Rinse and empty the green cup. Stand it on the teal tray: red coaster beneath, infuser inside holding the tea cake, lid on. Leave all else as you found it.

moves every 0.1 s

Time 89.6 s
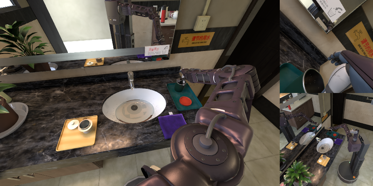C546 R577626410513593534498466594081t512483600i518596600m503596602r489596599l476594582e577556317 E456546

hold
hold
hold
hold
hold
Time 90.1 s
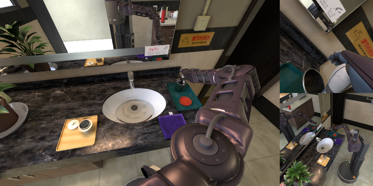C546 R577626410513593534498466594081t512483600i518596600m503596602r489596599l476594582e577556317 E456546

hold
hold
hold
hold
hold
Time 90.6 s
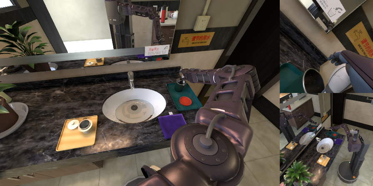C546 R577626410513593534498466594081t512483600i518596600m503596602r489596599l476594582e577556317 E456546

hold
hold
hold
hold
hold
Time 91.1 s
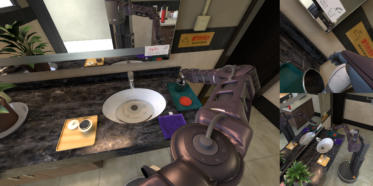C546 R577626410513593534498466594081t512483600i518596600m503596602r489596599l476594582e577556317 E456546

hold
R499507500
R499516500
R499523501501500500500
R498525501
